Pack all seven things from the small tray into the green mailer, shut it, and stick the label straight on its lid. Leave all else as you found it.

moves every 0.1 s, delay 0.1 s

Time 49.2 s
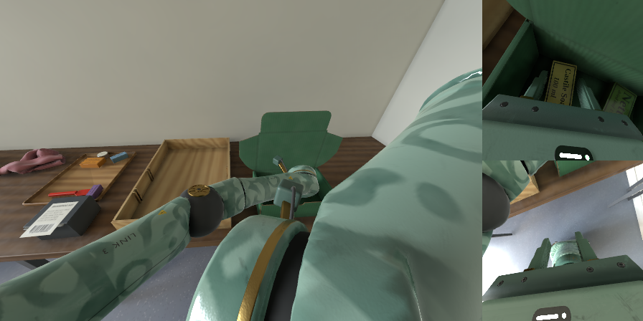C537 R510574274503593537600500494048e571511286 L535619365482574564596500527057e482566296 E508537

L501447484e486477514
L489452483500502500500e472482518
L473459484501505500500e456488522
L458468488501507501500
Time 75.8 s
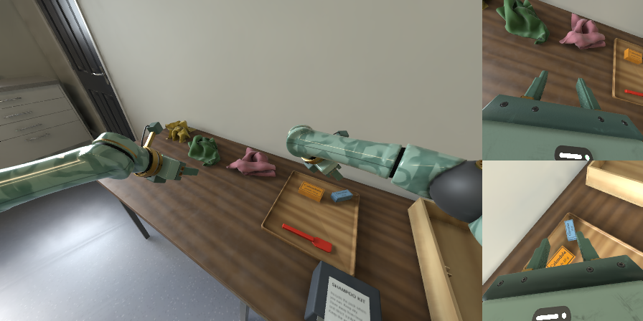C537 R583593356571568517524499403052e587545290 L461583347535567565588500453056e378554277 E508537

R512518500
R525536500
R532545500
R530543501
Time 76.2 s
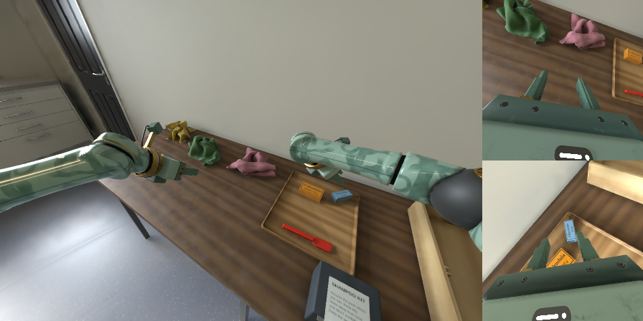C537 R588601356571568517524500403052e590550289 L461583347535567565588500453056e378554277 E508537

R527540501
R524537502
R520531502
R514525502
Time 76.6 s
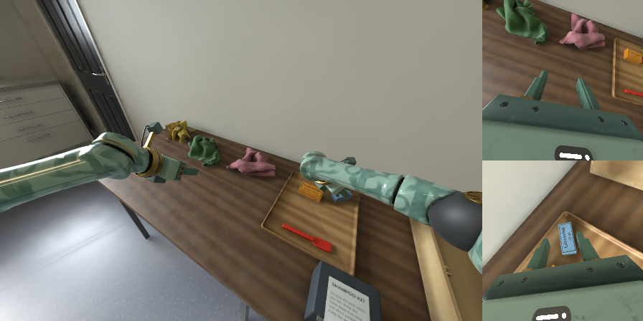C537 R600618357571568517524500403052e593559286 L461583347535567565588500453056e378554277 E508537

R507514501
R502504501
R500499500
hold
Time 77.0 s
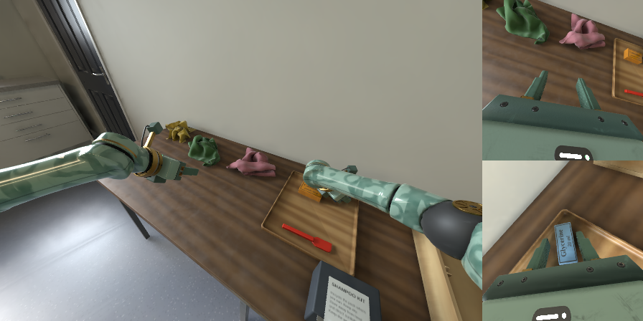C537 R604625357571568518524500403052e592563285 L461583347535567565588500453056e378554277 E508537

R500499499500500501475
hold
R500499500500500500500
hold
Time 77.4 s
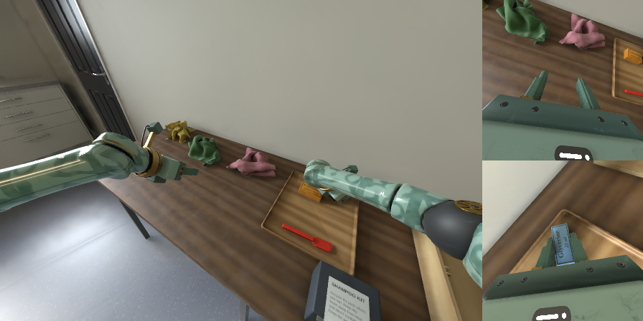C537 R604625357571568518524500403030e592563285 L461583347535567565588500453056e378554277 E508537

hold
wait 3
R499498499
R498488499
R497475498
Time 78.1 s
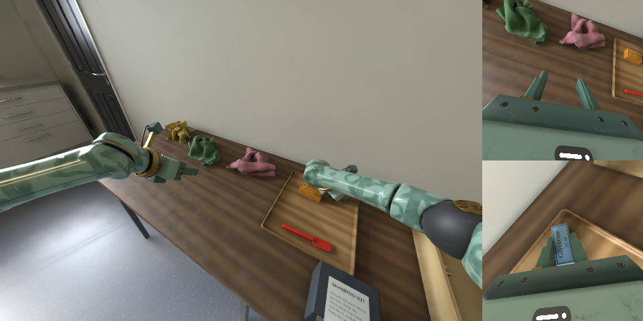C537 R604624357571568518524500403030e592563285 L461583347535567565588500453056e378554277 E508537

R492461497
R486454495500499500500
R479457491500492500500
R475466487500486499500
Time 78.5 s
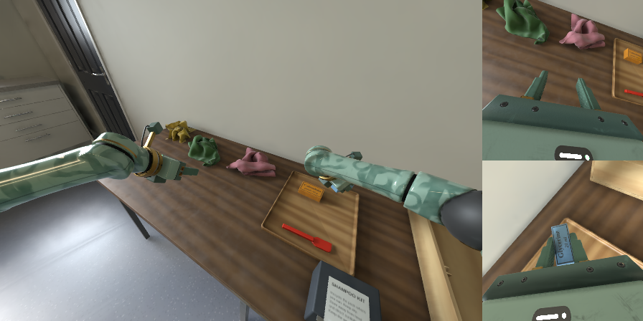C537 R599608356570568519526500403030e596556285 L461583347535567565588500453056e378554277 E508537

R473476484500482499500
R474484484500481500500e518488490
R474488485500480500500
R474489485500480500500
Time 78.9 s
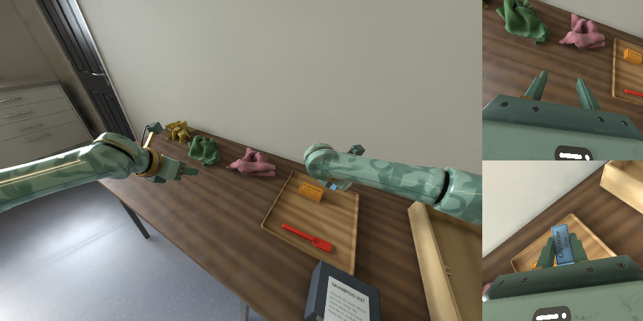C537 R588599350563568537550501414029e604550281 L461583347535567565588500453056e378554277 E508537

R474489485500480500500
R474489485500480500500
R474489485500480499500
R474488484500481499500
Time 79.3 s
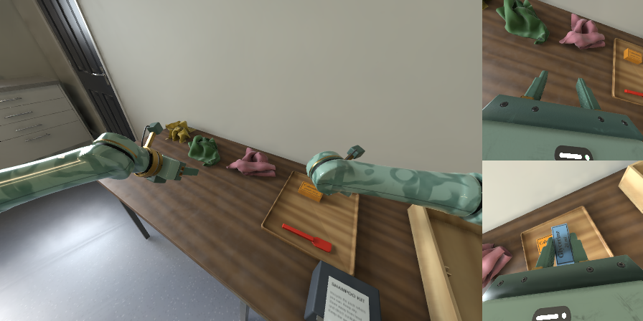C537 R577595344550568554573501432029e610548277 L461583347535567565588500453056e378554277 E508537

R473488484500480500500
R474488484500480500500
R474489484500481500500
R473489484500481500500
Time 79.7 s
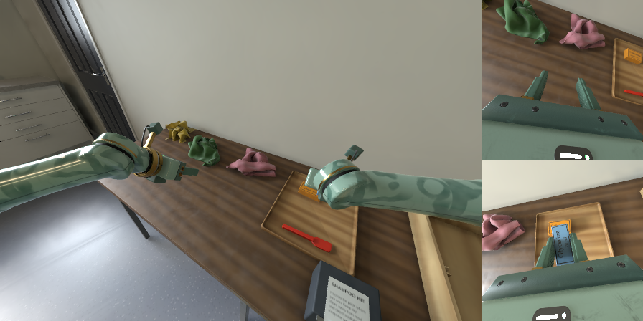C537 R566590338533567567589500455029e614547274 L461583347535567565588500453056e378554277 E508537

R472488484500480500500
R473488484500480500500
R474489483500480500500
R475489483500481500500
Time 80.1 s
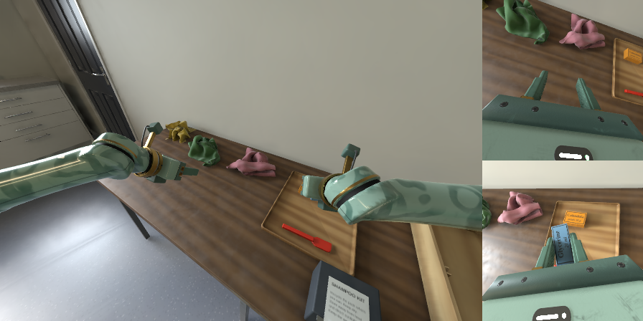C537 R555585332513567573598500482029e616546272 L461583347535567565588500453056e378554277 E508537

R484493489500488499500
hold
hold
hold
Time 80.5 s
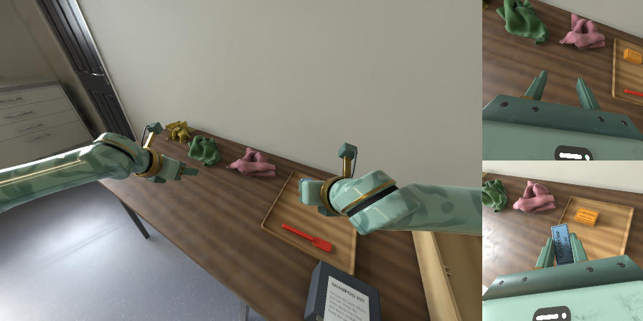C537 R549583328503567574600499497029e618545270 L461583347535567565588500453056e378554277 E508537

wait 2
B500498498
B498493493
B496486486
B494478478
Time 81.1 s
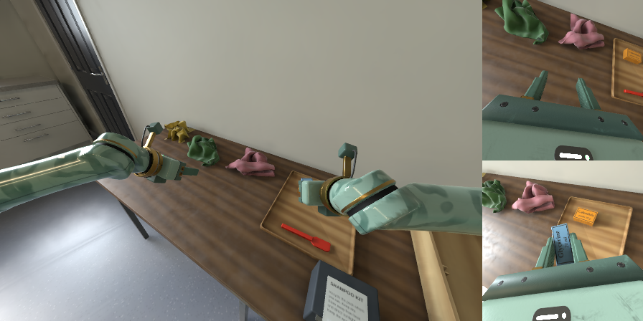C537 R550583328503567574600499497029e618545270 L461583347535567565588499453056e379554277 E508537

B492470470
B489464463
B487458457
B486453452
